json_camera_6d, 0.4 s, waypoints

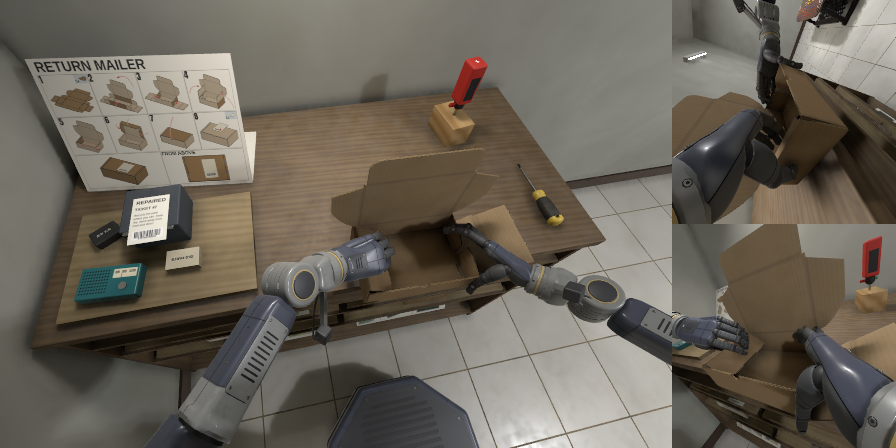R 250 95 641, -85 33 41, -23 -93 27, 96, tips -31 -4 108, 21 129 107, 4 130 108, -14 134 101, -31 125 83. L 67 73 653, 11 -6 99, -98 17 12, 40, tips 15 -20 124, 21 -75 125, 4 -74 125, -12 -71 122, -28 -73 109. Base. Camera 1473, 2 -50 -87
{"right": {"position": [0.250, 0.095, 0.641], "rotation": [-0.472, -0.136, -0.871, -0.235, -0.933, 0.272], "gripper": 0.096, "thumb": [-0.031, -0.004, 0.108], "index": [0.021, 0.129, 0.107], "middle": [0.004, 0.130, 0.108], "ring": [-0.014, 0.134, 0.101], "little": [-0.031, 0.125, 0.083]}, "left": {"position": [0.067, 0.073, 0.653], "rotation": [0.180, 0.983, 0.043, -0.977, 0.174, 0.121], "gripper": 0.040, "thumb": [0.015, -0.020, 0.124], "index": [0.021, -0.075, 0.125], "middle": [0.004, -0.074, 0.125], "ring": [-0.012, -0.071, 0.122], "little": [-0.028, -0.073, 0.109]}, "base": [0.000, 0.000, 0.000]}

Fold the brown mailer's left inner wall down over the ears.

{"right": {"position": [0.251, 0.097, 0.648], "rotation": [-0.465, -0.187, -0.865, -0.229, -0.919, 0.322], "gripper": 0.096, "thumb": [-0.031, 0.000, 0.109], "index": [0.021, 0.129, 0.108], "middle": [0.004, 0.130, 0.108], "ring": [-0.027, 0.126, 0.106], "little": [-0.031, 0.125, 0.083]}, "left": {"position": [0.068, 0.072, 0.657], "rotation": [0.171, 0.984, 0.053, -0.980, 0.164, 0.112], "gripper": 0.037, "thumb": [0.016, -0.022, 0.124], "index": [0.021, -0.074, 0.125], "middle": [0.004, -0.074, 0.125], "ring": [-0.012, -0.070, 0.122], "little": [-0.028, -0.073, 0.109]}, "base": [0.000, 0.000, 0.000]}
